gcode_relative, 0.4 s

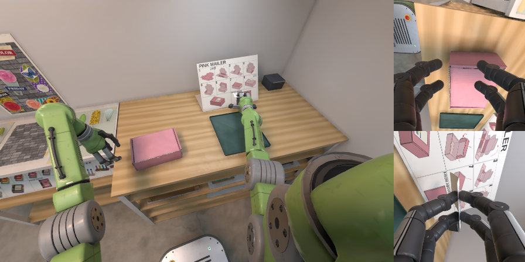R 724 -512 976, 91 -35 -22, 20 -8 98, 0, tips 18 -6 146, 18 6 146, -18 6 146, -18 -6 146. L 552 190 984, 4 -24 -97, 100 5 3, 50, tips 18 33 147, 18 -33 146, -18 -33 146, -18 33 147. Base. Head -19 50. Camera 107 -26 1545, 61 -21 -77, -32 -95 0

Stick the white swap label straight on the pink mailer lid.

T1 G91 G1 X14.0 Y73.1 Z4.6 A-0.1 B0.0 C2.4 S0.0
T2 G91 G1 X-0.1 Y0.4 Z0.0 A0.0 B0.0 C0.0 S50.0
